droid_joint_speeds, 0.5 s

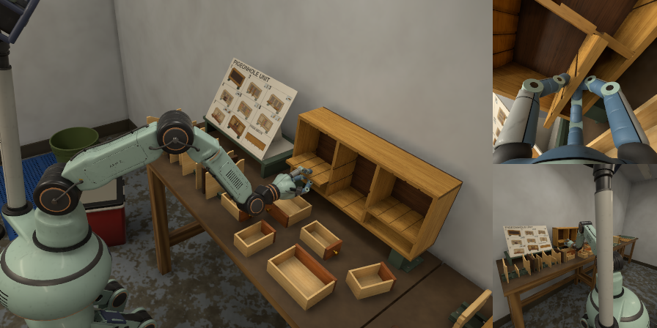R joints 38 50 87 152 65 22, 651 -408 135, 97 -21 6, 7 1 -100, 6, tips 0 -16 147, 5 6 144, -5 7 144. Torso joints 230. Base. Camera -344 -969 943, 62 54 -57, 68 -73 6

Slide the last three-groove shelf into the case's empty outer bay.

[-0.05, 0.12, -0.31, 0.01, -0.18, 0.06, 0.91, 0.000, 0.000, 0.000, 0.000, 0.000, 0.000, 0.000, 0.000, 0.000, 0.000, 0.000, 0.000, 0.000]
